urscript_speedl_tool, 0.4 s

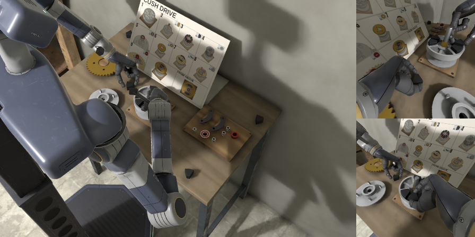R -124 1137 828, -47 85 23, 42 -1 91, 12, tips 16 28 124, 15 66 125, 6 45 63, -10 43 56, -22 42 51. L -205 1200 983, 11 85 -52, -98 0 -20, 21, tips 15 -22 124, 15 -72 125, 6 -44 74, -10 -40 66, -21 -39 60. Base. Camera 1226, 0 83 56, 100 0 0

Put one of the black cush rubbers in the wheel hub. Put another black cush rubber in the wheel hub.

speedl(in_tool([0.000, 0.000, 0.001, 0.00, 0.00, 0.00]), a=5) # right
rq_move(225) # right
set_thumb([-0.003, -0.033, 0.008]) # right
set_index([-0.004, 0.032, 0.008]) # right
set_middle([0.000, 0.000, 0.000]) # right
set_ring([0.000, 0.000, 0.000]) # right
set_little([0.000, 0.000, 0.000]) # right
speedl(in_tool([0.000, 0.000, 0.000, 0.00, 0.00, 0.00]), a=5) # left
rq_move(218) # left
set_thumb([0.000, -0.011, 0.000]) # left
set_index([0.000, 0.007, 0.000]) # left
set_middle([0.000, 0.000, 0.000]) # left
set_ring([0.000, 0.000, 0.000]) # left
set_little([0.000, 0.000, 0.000]) # left
set_base([0.000, 0.000, 0.000])
